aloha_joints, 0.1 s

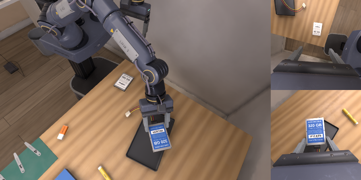R joints -10 58 -42 58 -6 44 44, 687 -400 123, 31 -39 -87, -77 -64 0, 69. L joints -28 43 24 76 -24 73 -34, 434 -113 256, 0 -18 -98, -100 0 0, 92. Torso joints 451. Camera 700 -598 690, -24 46 -86, 89 46 0
[-0.489, 0.743, 0.410, 1.325, -0.411, 1.273, -0.602, 0.84, -0.172, 1.013, -0.731, 1.008, -0.103, 0.760, 0.767, 0.63, 0.451]

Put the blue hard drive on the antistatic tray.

[-0.477, 0.722, 0.413, 1.349, -0.407, 1.271, -0.607, 0.84, -0.166, 1.163, -0.824, 0.876, -0.061, 0.888, 1.056, 0.49, 0.452]
